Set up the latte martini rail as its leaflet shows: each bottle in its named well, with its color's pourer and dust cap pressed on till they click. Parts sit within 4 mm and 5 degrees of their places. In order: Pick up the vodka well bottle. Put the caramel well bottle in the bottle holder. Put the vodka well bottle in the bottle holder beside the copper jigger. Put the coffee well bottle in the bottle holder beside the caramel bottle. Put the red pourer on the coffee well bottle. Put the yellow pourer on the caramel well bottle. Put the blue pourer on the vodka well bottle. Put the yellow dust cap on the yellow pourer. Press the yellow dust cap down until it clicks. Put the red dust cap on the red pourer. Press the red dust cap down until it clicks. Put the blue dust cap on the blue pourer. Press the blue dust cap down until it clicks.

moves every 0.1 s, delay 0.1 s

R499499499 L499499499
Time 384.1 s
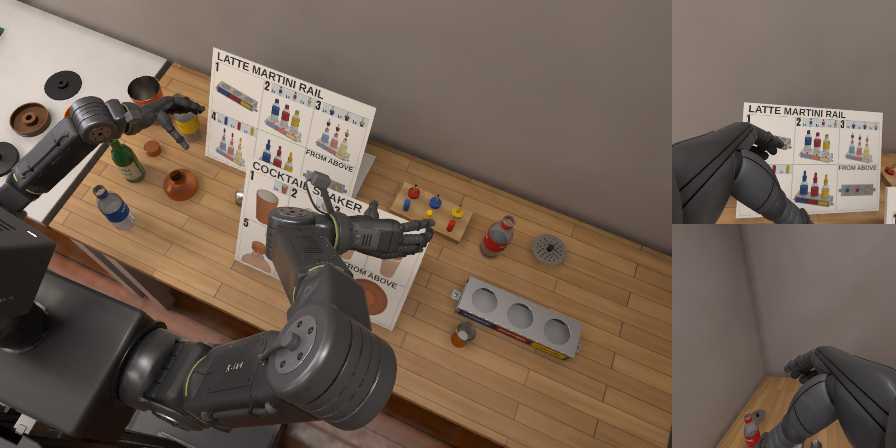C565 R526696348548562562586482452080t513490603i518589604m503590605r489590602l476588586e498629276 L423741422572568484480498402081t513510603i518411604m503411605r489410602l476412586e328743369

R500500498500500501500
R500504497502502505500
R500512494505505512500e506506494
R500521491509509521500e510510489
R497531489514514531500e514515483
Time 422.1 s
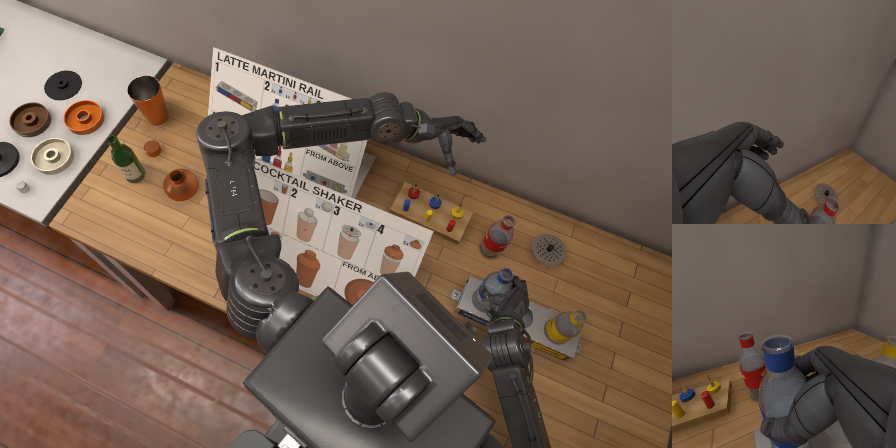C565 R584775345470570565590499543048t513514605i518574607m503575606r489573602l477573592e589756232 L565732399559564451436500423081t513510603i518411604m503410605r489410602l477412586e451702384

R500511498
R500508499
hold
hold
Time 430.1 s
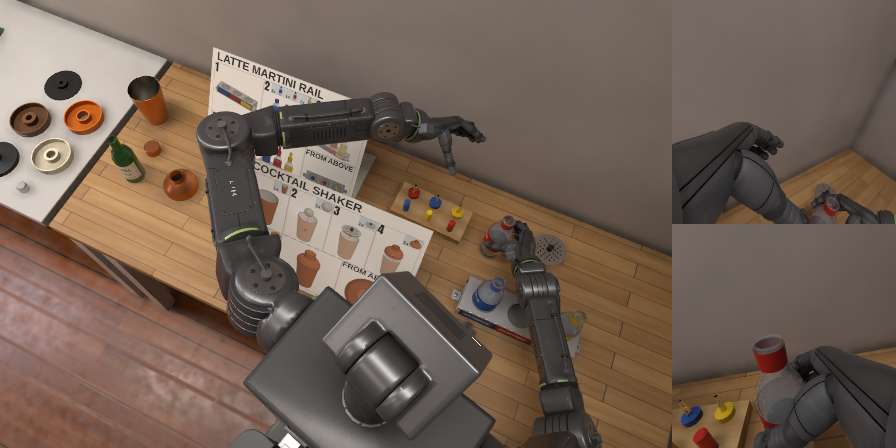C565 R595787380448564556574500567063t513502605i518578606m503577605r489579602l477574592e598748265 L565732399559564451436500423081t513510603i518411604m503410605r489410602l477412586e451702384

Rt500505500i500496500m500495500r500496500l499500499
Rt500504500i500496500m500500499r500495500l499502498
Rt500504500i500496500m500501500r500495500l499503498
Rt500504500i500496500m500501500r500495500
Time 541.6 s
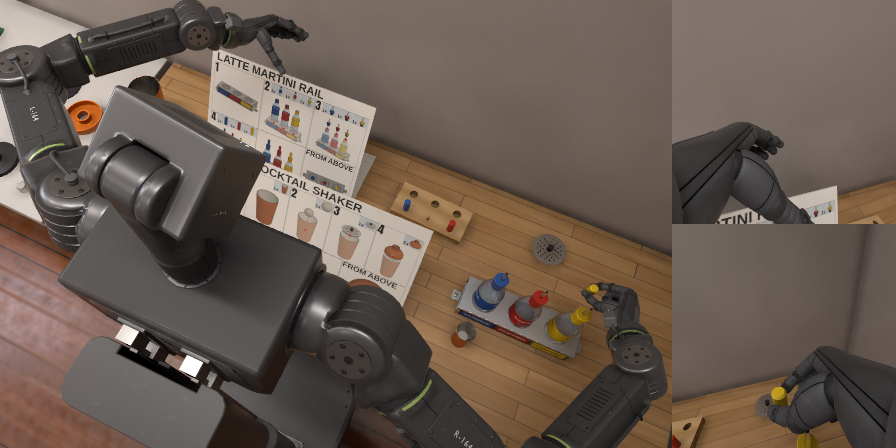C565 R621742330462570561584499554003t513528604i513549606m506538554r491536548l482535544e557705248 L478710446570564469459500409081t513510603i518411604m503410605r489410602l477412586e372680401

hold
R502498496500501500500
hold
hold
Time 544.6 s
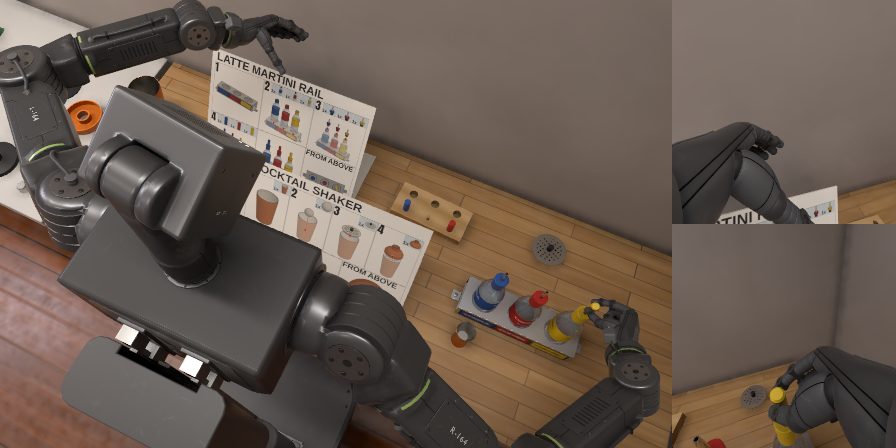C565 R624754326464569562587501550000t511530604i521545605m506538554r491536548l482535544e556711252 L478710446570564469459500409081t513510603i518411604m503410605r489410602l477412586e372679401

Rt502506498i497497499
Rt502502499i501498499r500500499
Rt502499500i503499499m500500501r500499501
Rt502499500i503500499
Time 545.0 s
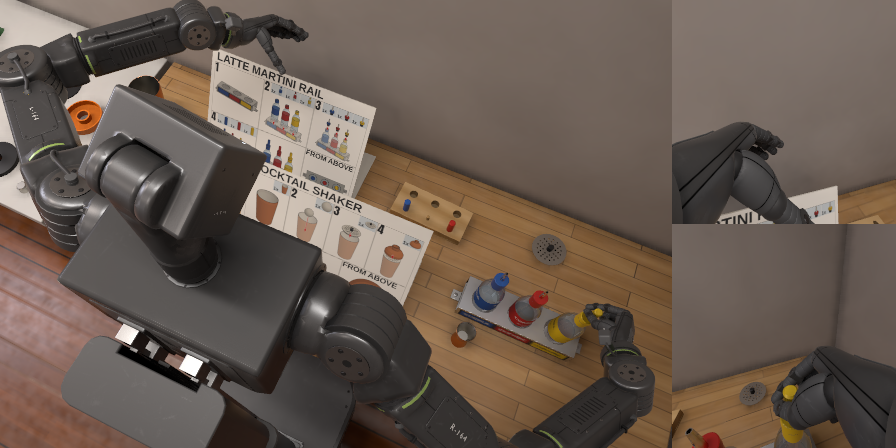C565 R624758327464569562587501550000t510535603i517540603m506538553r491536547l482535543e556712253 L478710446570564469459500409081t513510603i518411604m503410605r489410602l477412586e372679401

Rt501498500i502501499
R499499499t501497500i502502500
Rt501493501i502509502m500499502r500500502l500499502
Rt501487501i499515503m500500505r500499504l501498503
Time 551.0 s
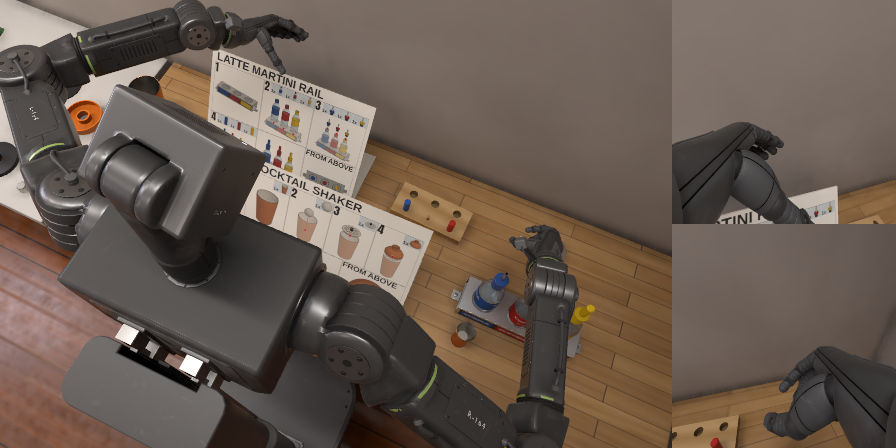C565 R591748364466577554585500553015t512520605i512559605m506536562r492533555l482533550e562707256 L478710446570564469459500409081t513510603i518411604m503410605r489410602l477412586e372679401

R466545542495498496500
R472554535494498496500
R479562525494497496500
R486567517494497496500
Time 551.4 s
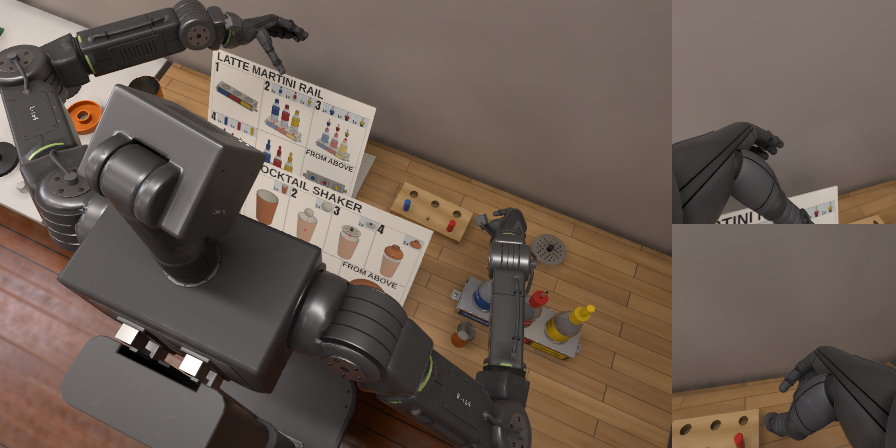C565 R580760377468581549584500555015t512520605i512559605m506536562r492533555l482533550e557721269 L478710446570564469459500409081t513510603i518411604m503410605r489410602l477412586e372679401

R491566509494498496500
R495562504495498496500
R497550501496499497500
R499538500497499498500
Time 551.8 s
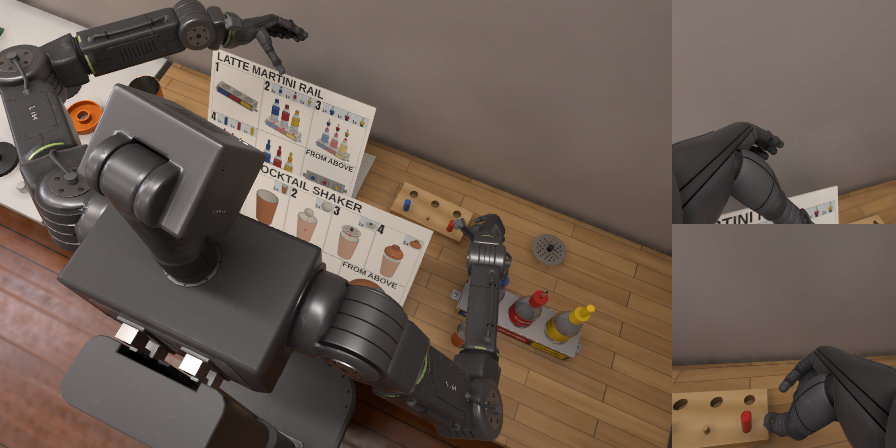C565 R576781382470585544582500557015t512520605i512559605m506536562r492533555l482533550e551729278 L478710446570564469459500409081t513510603i518411604m503410605r489410602l477412586e371679401

R500523499
R500512499
R500504499499500499500
hold
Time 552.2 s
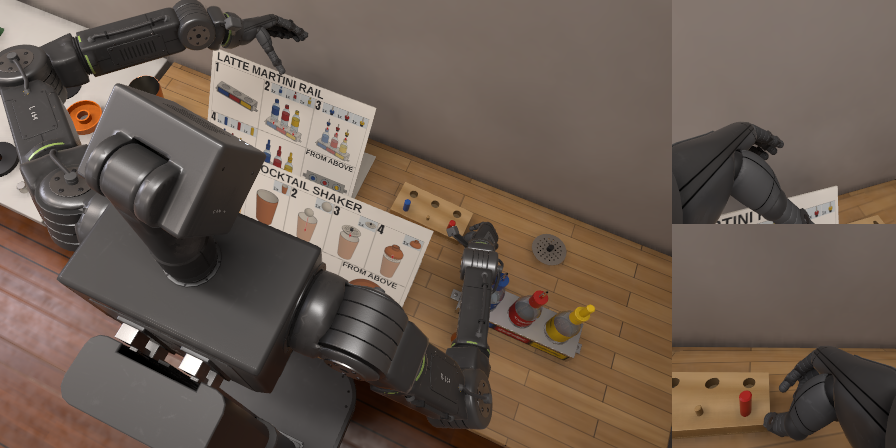C565 R576790382471586541582500558015t512520605i512559605m506536562r492533555l482533550e549731281 L478710446570564469459500409081t513510603i518411604m503410605r489410602l477412586e371679401

hold
hold
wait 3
R501499499
hold
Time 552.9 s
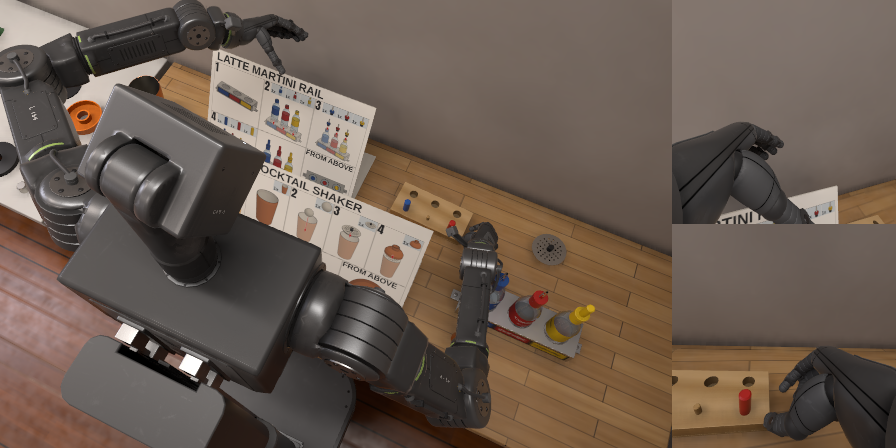C565 R576791382471587541582500558015t512520605i512559605m506536562r492533555l482533550e549731281 L478710446570564469459500409081t513510603i518411604m503410605r489410602l477412586e371679401

hold
hold
hold
R496504504501500501500
R492509509502500501500
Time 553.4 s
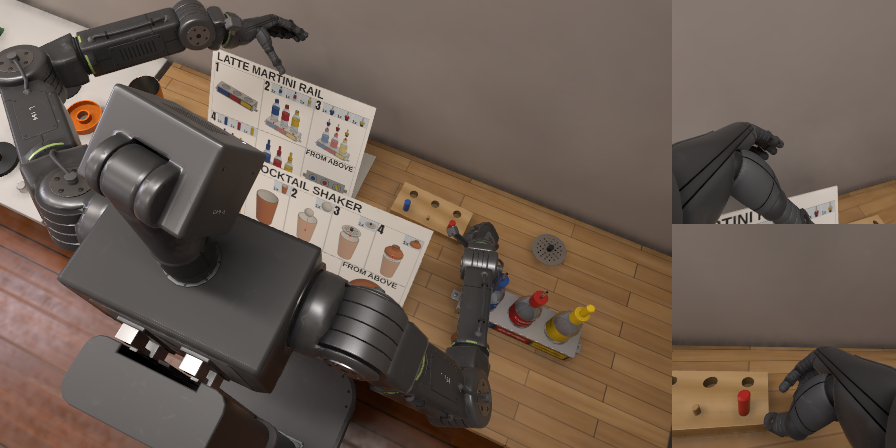C565 R577791382471587541582500558015t512520605i512559605m506536562r492533555l482533550e549731281 L478710446570564469459500409081t513510603i518411604m503410605r489410602l477412586e371679401

R489513514503500502500
R487515516503500502500
R488514515503501502500
R489514513
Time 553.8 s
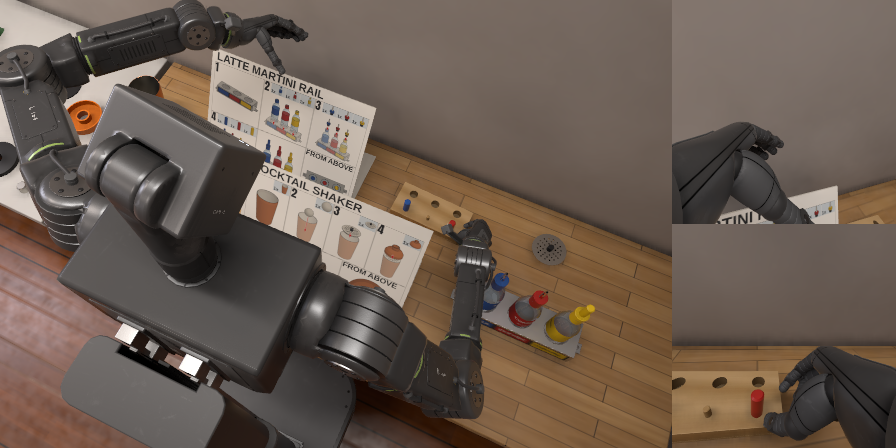C565 R574795386469585543582500558015t512520605i512559605m506536562r492533555l482533550e547733285 L478710446570564469459500409081t513510603i518411604m503410605r489410602l477412586e372679401

R491511512
R491510511
R494507507
R496504504
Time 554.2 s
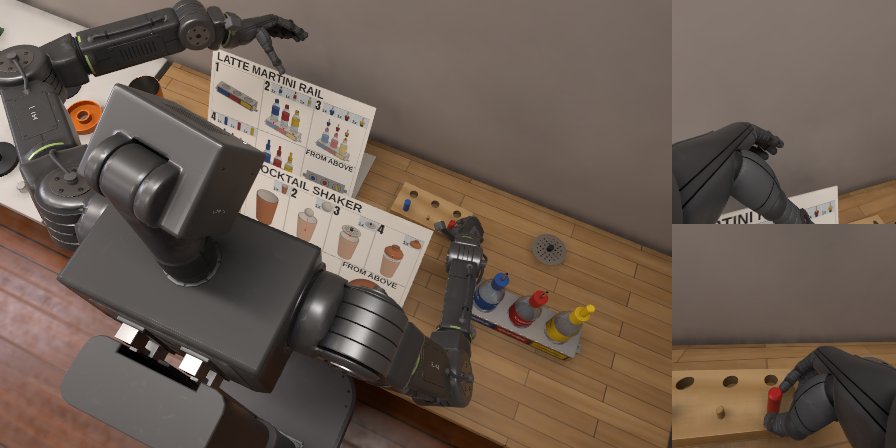C565 R571799390469584544582500557015t512520605i512559605m506536562r492533555l482533550e544735290 L478710446570564469459500409081t513510603i518411604m503410605r489410602l477412586e371679401

hold
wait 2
Rt500504500i500498501
Rt500506500i500496501
Rt500506500i500495500
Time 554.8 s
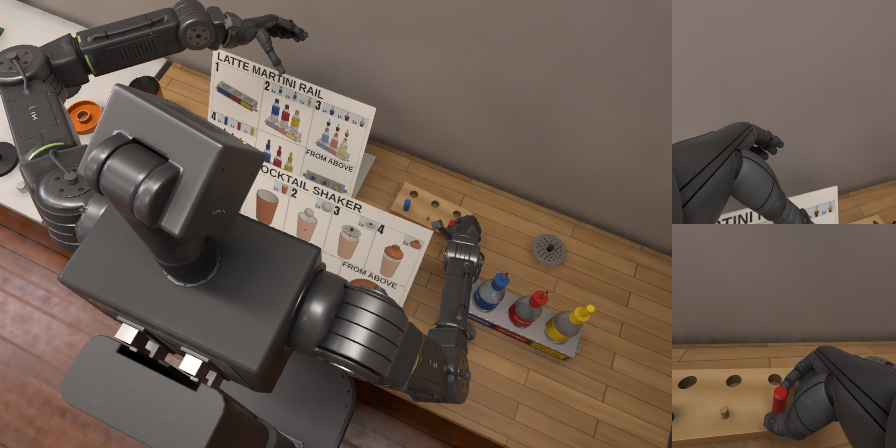C565 R570799391469584544582500557014t512520605i512559605m506536562r492533555l482533550e543736291 L478710446570564469459500409081t513510603i518411604m503410605r489410602l477412586e371679401

Rt500506500i500493500
Rt500505500i501493500
Rt500505500i501494500
Rt500502499i500497499
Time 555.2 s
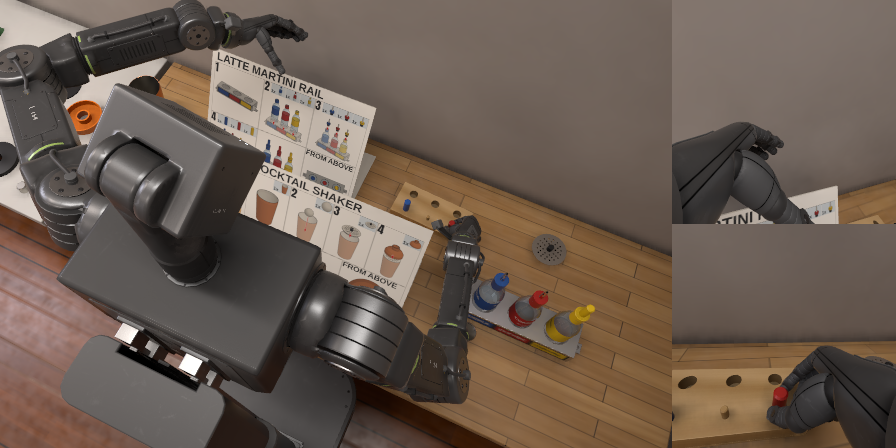C565 R570799391469584544582500557004t512527605i513553606m506536562r492533555l482533550e543736291 L478710446570564469459500409081t513510603i518411604m503410605r489410602l477412586e371679401

Rt501506498i501493498r500501499
Rt501509497i501491497m500500498r500500497l500500498
Rm500500497
Ri502491497
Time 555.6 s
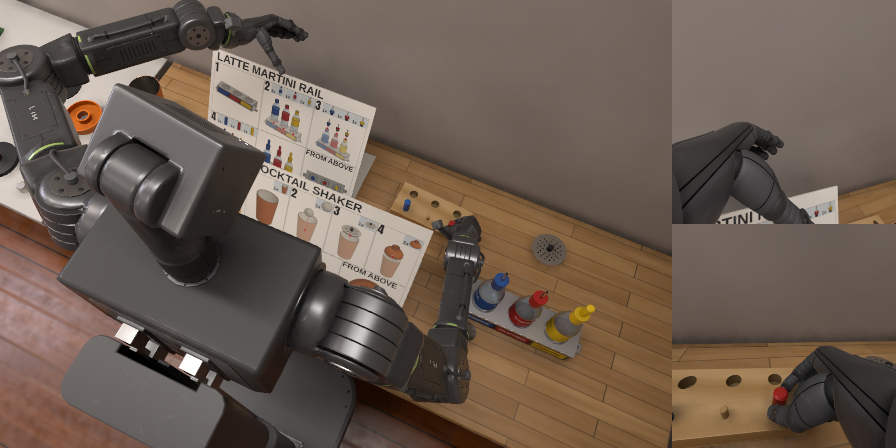C565 R570799391469584544582500557003t513528605i513551606m506536562r492534554l482533549e543736291 L478710446570564469459500409081t513510603i518411604m503410605r489410602l477412586e371679401

Rm500500497r500500498l501500498
Rm500500497r500500498
hold
Rm500500497r500500498l500500498
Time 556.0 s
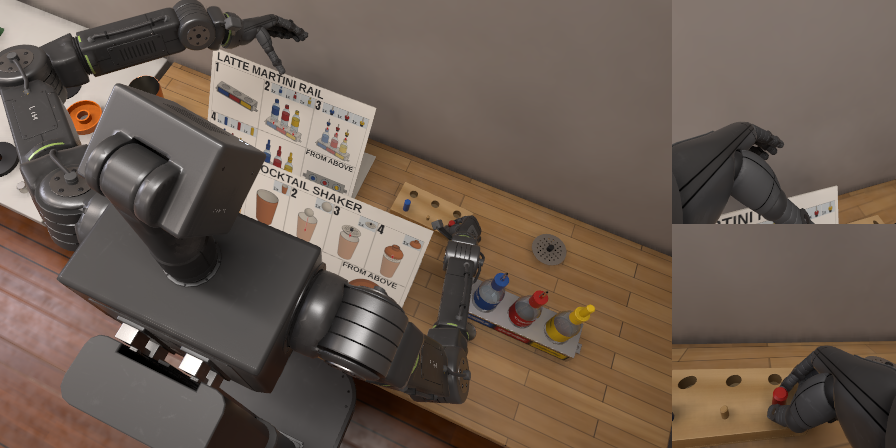C565 R570799391469584544582500557003t513528605i514551606m506536558r492533552l483533547e543736291 L478710446570564469459500409081t513510603i518411604m503410605r489410602l477412586e371679401

R500498499
R500490499
R500481499
R501471498m500501499r499501499l500501499
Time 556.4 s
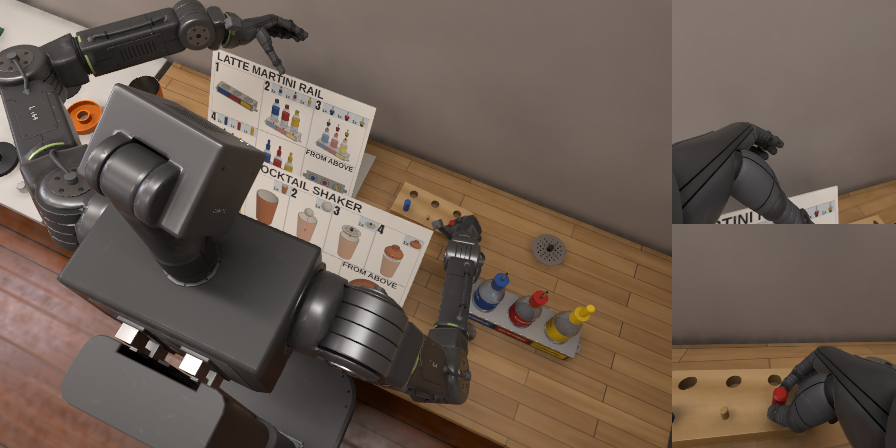C565 R570798391469584544582500557003t513528605i514551606m506536555r492533550l482533545e543736291 L478710446570564469459500409081t513510603i518411604m503410605r489410602l477412586e371679401

R504464497e513493487
R512460494
R521458491
R533455487
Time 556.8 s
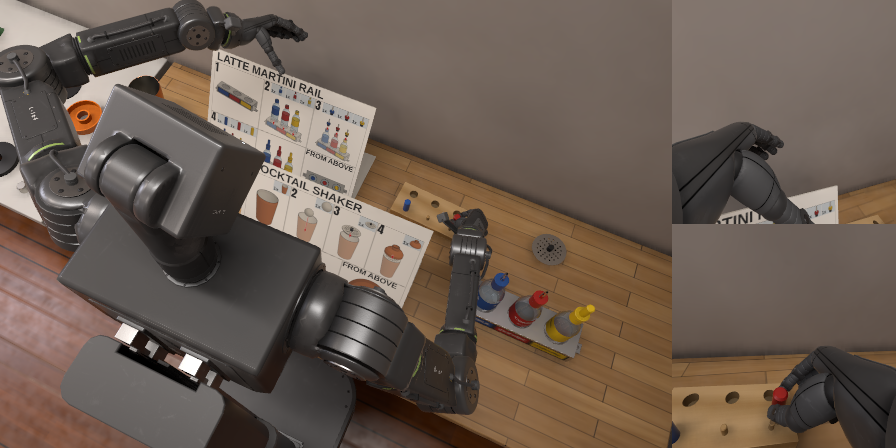C565 R572787390470584544582500557003t513528605i514551606m506537554r491534549l482534544e546734287 L478710446570564469459500409081t513510603i518411604m503410605r489410602l477412586e371680401

R542453482
R544451476501501500500
R541449469
R530449461500502500500
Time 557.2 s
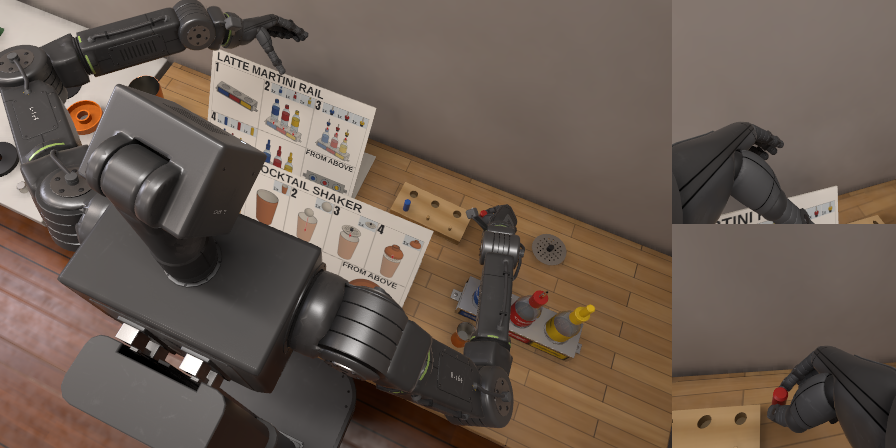C565 R585773385470584545583500556003t513528605i514551606m506537554r491534549l482534544e556726281 L478710446570564469459500409081t513510603i518411604m503410605r489410602l477412586e371680401

R518450453500502500500t502509498i500492498r500501499l500501500
R505452447500503500500
R496455443500503500500
R494459441500503500500
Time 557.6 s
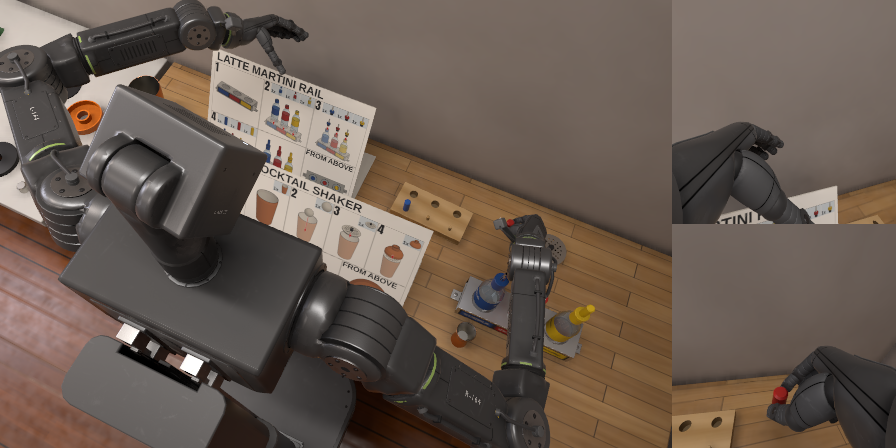C565 R591758371471584546584499554003t513528605i513551606m506537554r491535548l482535544e563714268 L478710446570564469459500409081t513510603i518411604m503410605r489410602l477412586e371680401

R498463439500503501500
R509467438
R520472439
R529478443500501500500e482478467
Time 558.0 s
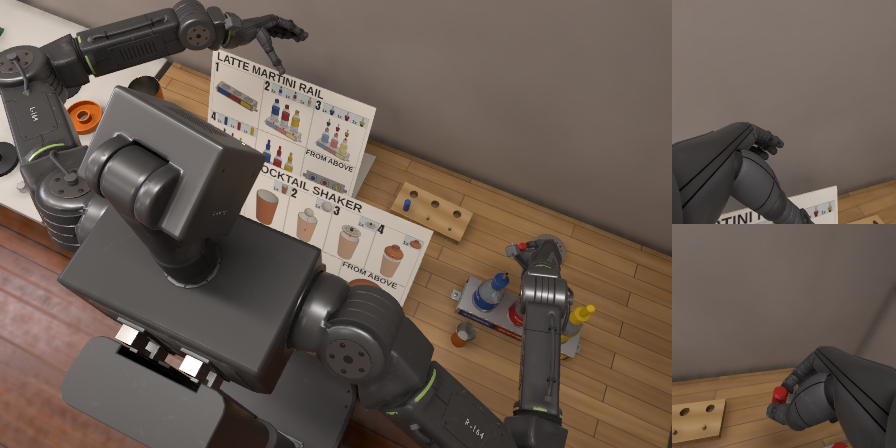C565 R592746352472584547586500551003t514529605i513552606m506537554r491535548l482535544e561702250 L478710446570564469459500409081t513510603i518411604m503410605r489410602l477412586e372680401

R533484450e480495478
R530489460e481508487
R524493469e487508493
R515496481e493505497
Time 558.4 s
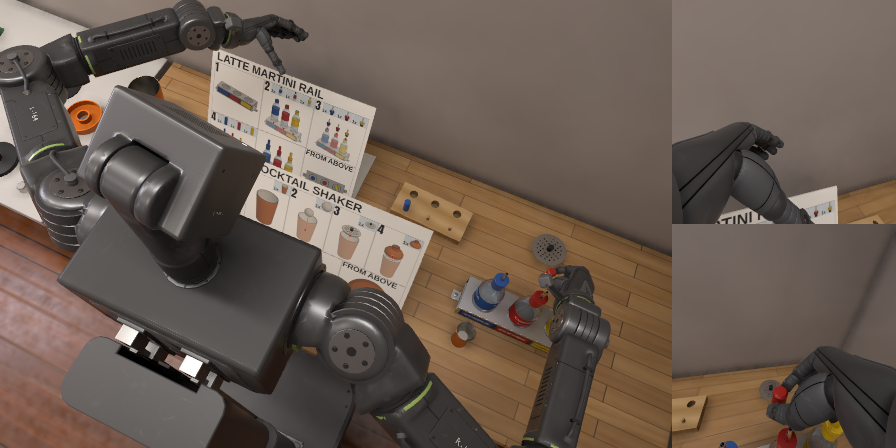C565 R601742339473584547586500551003t514529605i513552606m506537554r491535548l482535544e555698241 L478710446570564469459500409081t513510603i518411604m503410605r489410602l477412586e372679401

hold
hold
R500499498t500508497i502490497r500501500
hold
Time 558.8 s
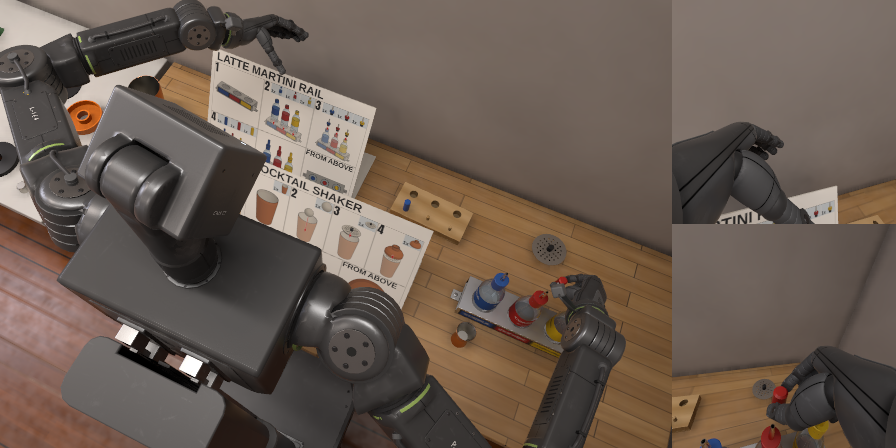C565 R605741334473584547586500551003t514529605i513552606m506537554r491535548l482535544e553699240 L478710446570564469459500409081t513510603i518411604m503410605r489410602l477412586e372679401

hold
hold
hold
R498499499
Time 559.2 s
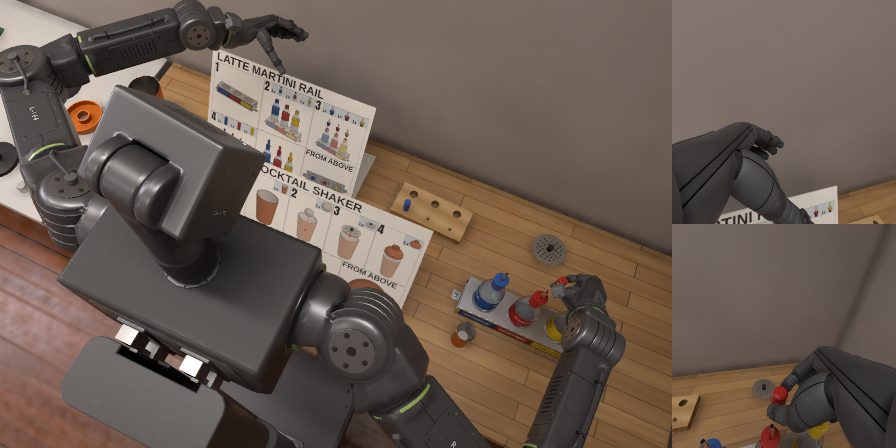C565 R605741334473584547586500550003t514528604i514551606m506537554r492536548l482535544e553699240 L478710446570564469459500409081t513510603i518411604m503410605r489410602l477412586e372679401

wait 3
R498506500499500498500
R497512501498500497500
R497518501498500497500
R497520501
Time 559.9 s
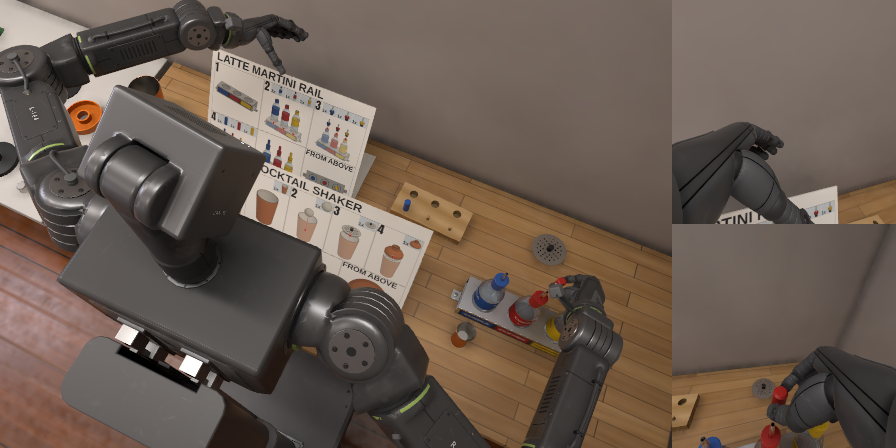C565 R604742334474585546586499550003t514528604i514551606m506537554r492536548l482535544e553699240 L478710446570564469459500409081t513510603i518411604m503410605r489410602l477412586e372679401

R498519500
R498516499
R499513499
R499511499500500499500
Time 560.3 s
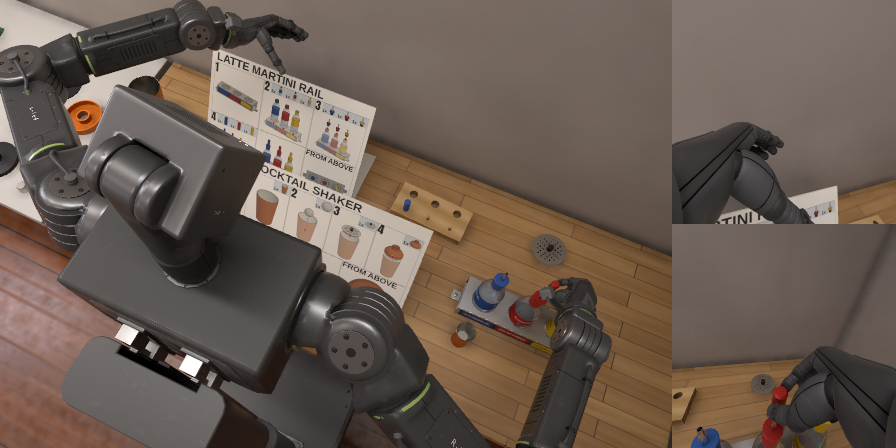C565 R604748335475586545586498550003t514528604i514551606m506537554r492536548l482535544e553701241 L478710446570564469459500409081t513510603i518411604m503410605r489410602l477412586e372679401

hold
hold
R499501499
hold
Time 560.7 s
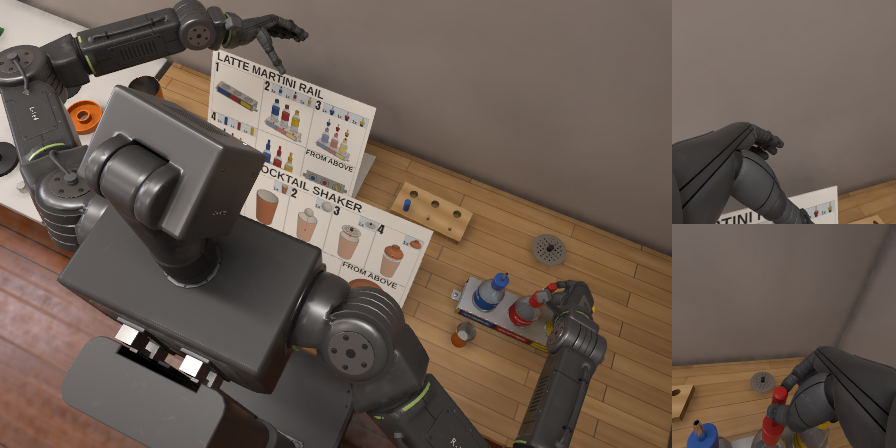C565 R604751334476586545586498550003t514528604i514551606m506537554r492536548l482535544e553702241 L478710446570564469459500409081t513510603i518411604m503410605r489410602l477412586e372679401

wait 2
R499503499t500513496i502486495
R499507499t501518493i503481492
R499511499r500500499l500500499
R499513500i502481492m500501499
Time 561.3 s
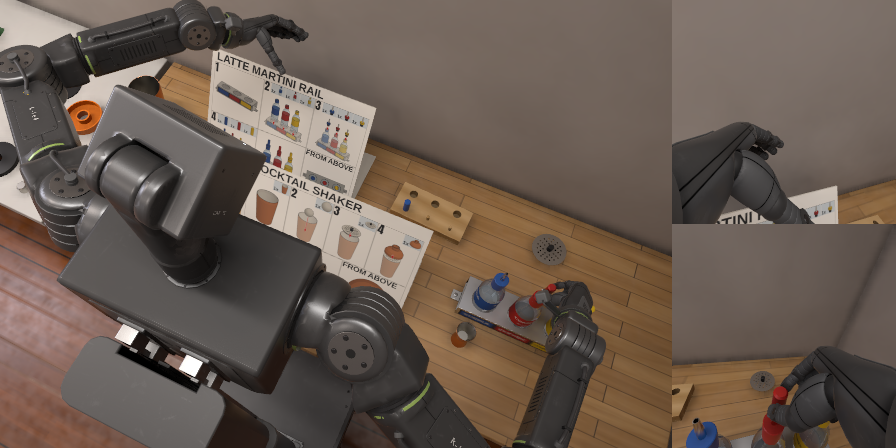C565 R604752334476586545586498550002t513529604i514551606m506537554r492536548l482535544e553703241 L478710446570564469459500409081t513510603i518411604m503410605r489410602l477412586e372679401

R499513500
R499512500
R499509499
Rt502514496i502486495
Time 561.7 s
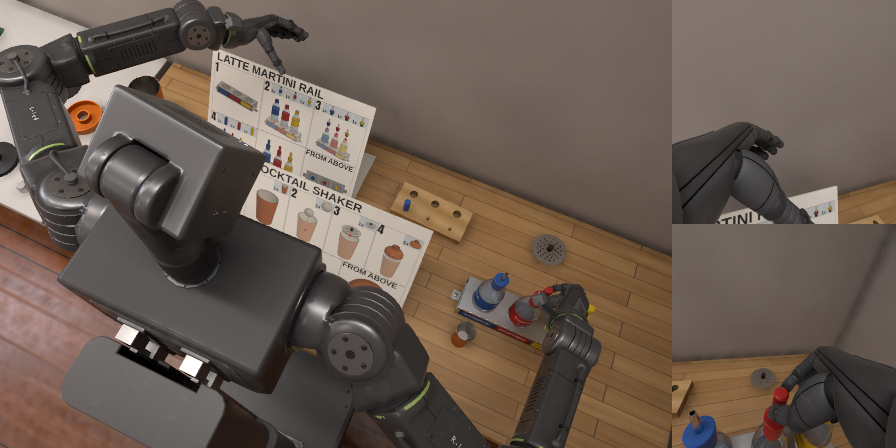C565 R604756335476586545586498550003t512529604i513550605m506538553r492535547l482535543e552704242 L478710446570564469459500409081t513510603i518411604m503410605r489410602l477412586e372679401

Rt501505499i501495499
Rt500499500i500501500
Rt500499500i500501500
Rt500498500i500501500
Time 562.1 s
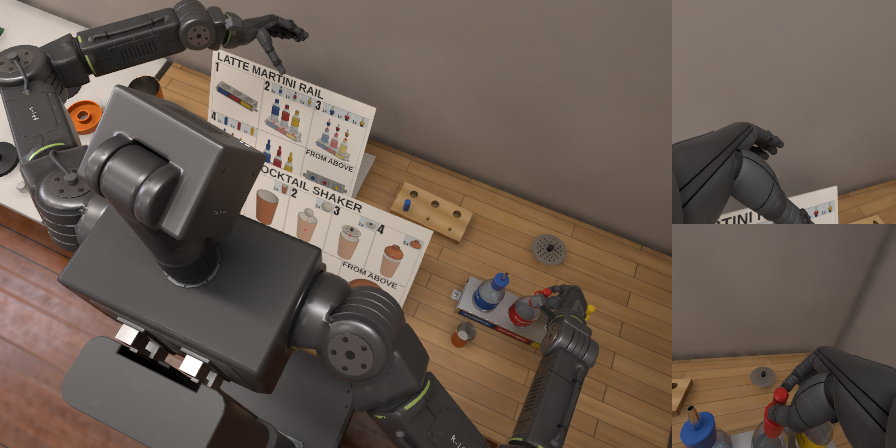C565 R604758335476586545586498550004t512528605i513551606m506538553r492535547l482535543e552704243 L478710446570564469459500409081t513510603i518411604m503410605r489410602l477412586e372679401

Rt500498500i499502500
Rt500494499i499505499m500500501r500500501l500500501
Rt501493499i500508499m500501503r500499504l500499503
Rt501494500m500499504r500499503
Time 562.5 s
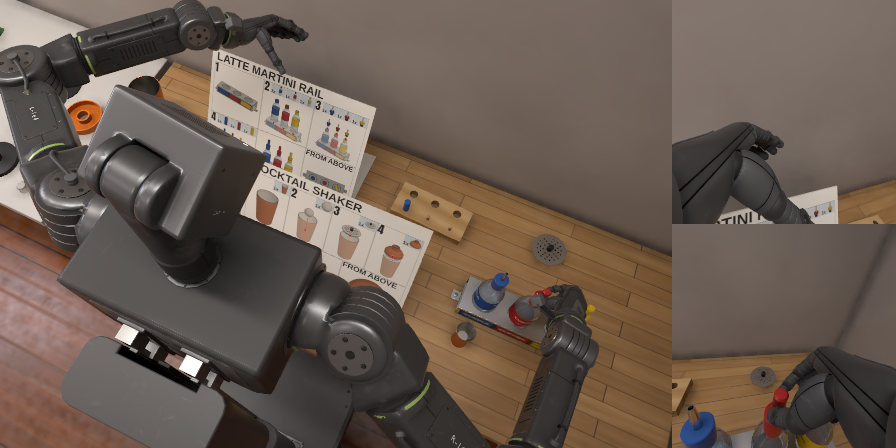C565 R604758335476586545586498550009t512525605i513554606m506538553r492535548l481535543e552704243 L478710446570564469459500409081t513510603i518411604m503410605r489410602l477412586e372679401

Ri500504500m499498507r500499506l501499504
R500498499
R500492499m500500504l500500502
R499485499m500500502r500500502l500500501
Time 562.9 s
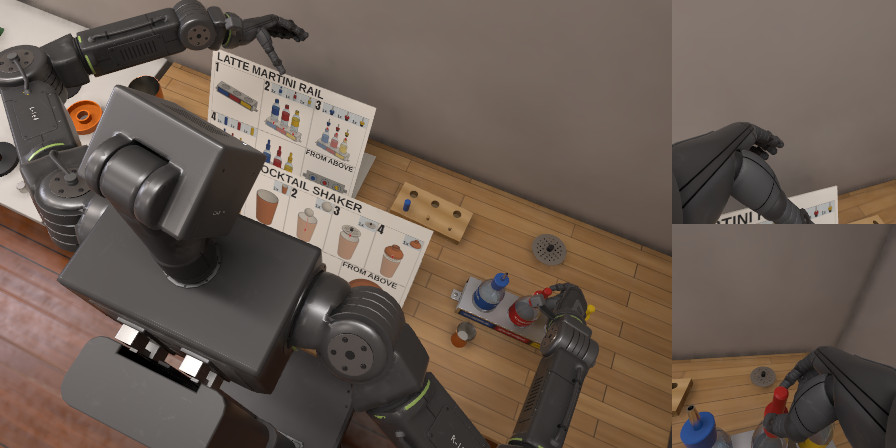C565 R604758335476586545586498550017t513519604i513561605m505536560r492534553l482533548e552704243 L478710446570564469459500409081t513510603i518411604m503410605r489410602l477412586e372679401

R499480499i500499500m500500502l500500501
R499479499
R499484498l500500501
hold
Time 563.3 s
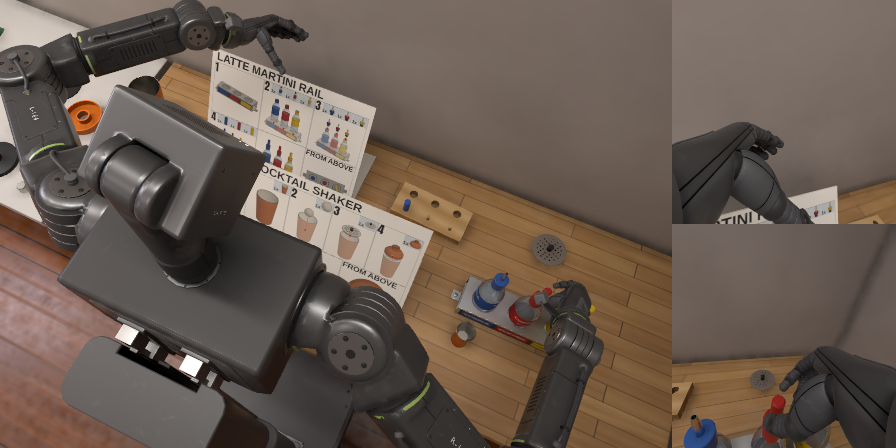C565 R604753334476586545586498550017t513519605i513560605m505536562r492534555l482533549e552703242 L478710446570564469459500409081t513510603i518411604m503410605r489410602l477412586e372679401

hold
Rt500503500i500498500
Rt500505500i500496500l501499501
Rt500505500i500496500
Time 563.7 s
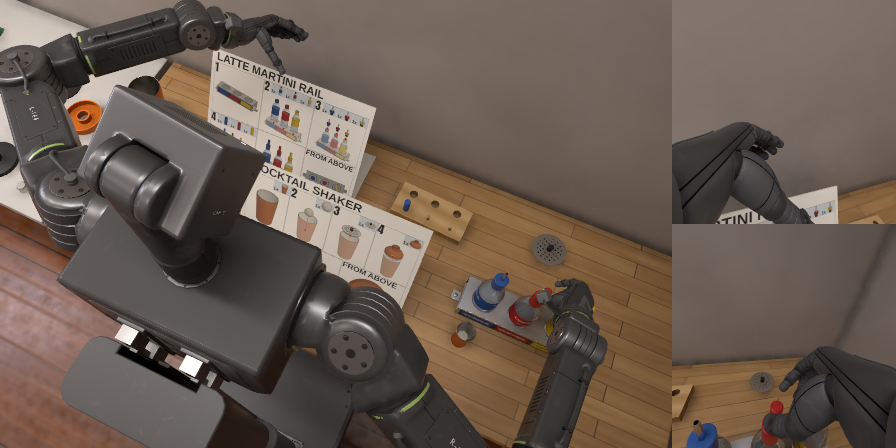C565 R604751334476586545586498550016t513519605i513560605m505536562r492534555l482533549e552702241 L478710446570564469459500409081t513510603i518411604m503410605r489410602l477412586e372679401

Rt500505500i500495500
Rt500504500i500495500
Rt500504500i500495500
Rt500504500i500495500
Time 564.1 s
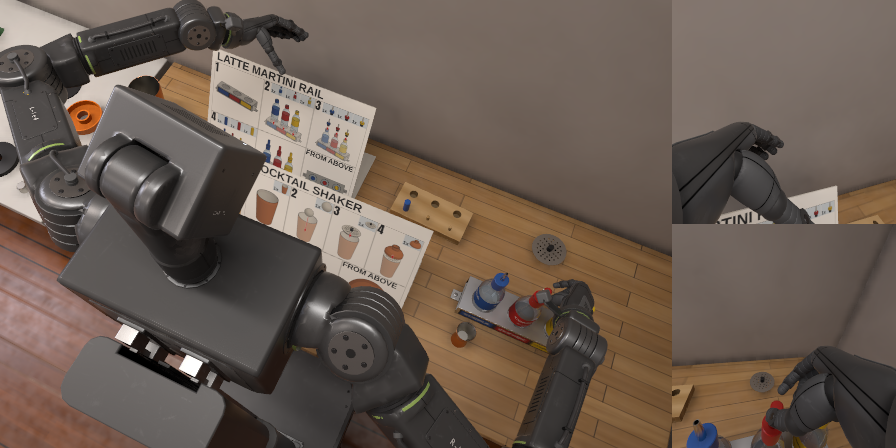C565 R604751334476586545586498550008t513525605i513555605m505536562r492534555l482532550e552702241 L478710446570564469459500409081t513510603i518411604m503410605r489410602l477412586e372679401

Rt500504500i501495500
Rt500505500i501495500
Rt500505500i501495500
Rt500505500i500495500
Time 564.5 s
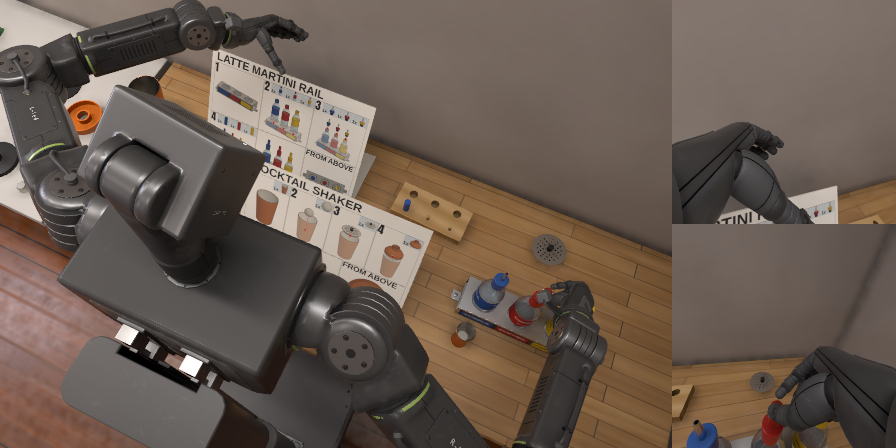C565 R604751334476586545586498550000t513530605i514549605m505536562r492534555l482532550e552702241 L478710446570564469459500409081t513510603i518411604m503410605r489410602l477412586e372679401

Rt500505500i500495500
Rt500502499i500497499
R499503500t500508497i501491497m500500499r500500499l500501499
R499507500t501515494i503485494m500500497r500500497l500500498e503499501
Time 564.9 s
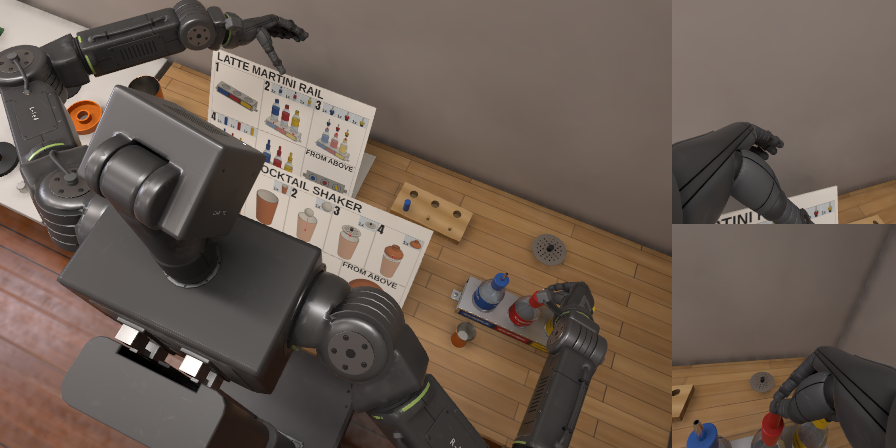C565 R604751334476586545586498550000t513534605i514545606m505536562r492534555l482532550e552702241 L478710446570564469459500409081t513510603i518411604m503410605r489410602l477412586e372679401

R499510499t500507498i501493498l501500498
R499510499t501505499i501495499m500500497l501500498
R499509498t501505499m500500497r500500498l500500498
Rt502512496i502490496
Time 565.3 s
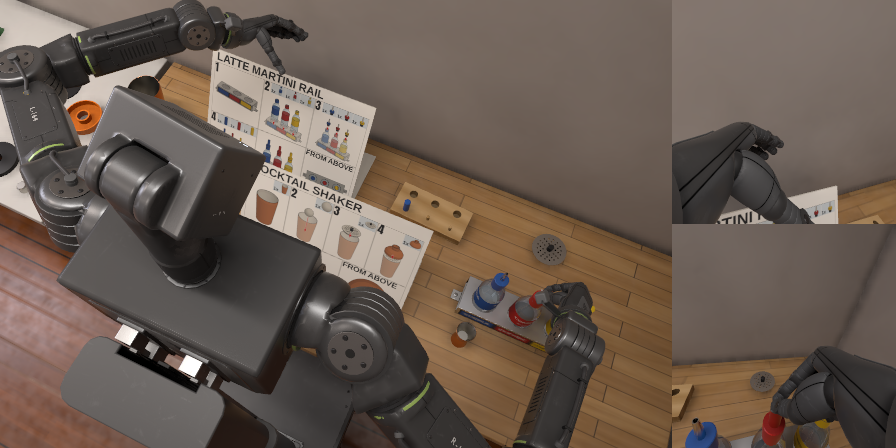C565 R604752334476586546586497551000t512535604i514542605m505536559r492534553l483533548e553702241 L478710446570564469459501409081t513510603i518411604m503410605r489410602l477412586e372680401

Rt501515495i502488495m500500498r500500498l500500498
Rt501516494i502486494m500500498r500501498
Rt502520492i503483492m500500498l500501498
Rt501516494i502487494m500500498r500501498
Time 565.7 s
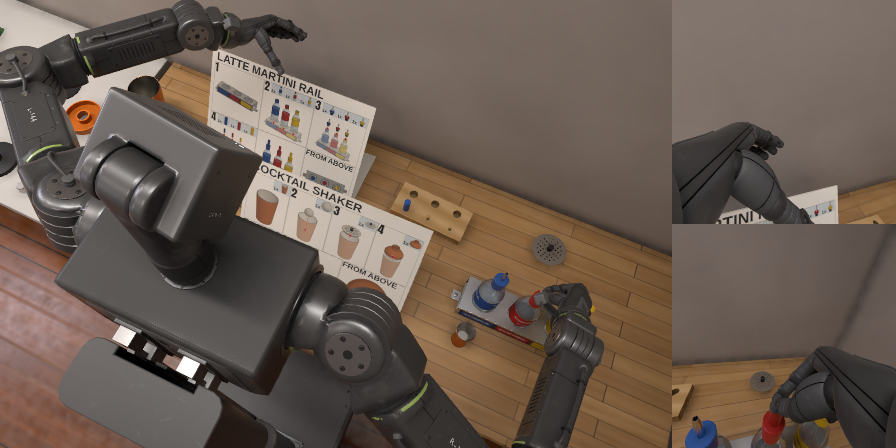C565 R604753334476586546586497550000t513535605i514542605m505536557r492534551l482533546e553702241 L477710446570564469459501409081t513510603i518411604m503410605r489410602l477412586e372680401

Rt501513496i502489496m500501499
Rt501515495i502488495l500501499
R500505499t501517493i501485493 L502498499
R499496499t499512495i499489495 L502491500
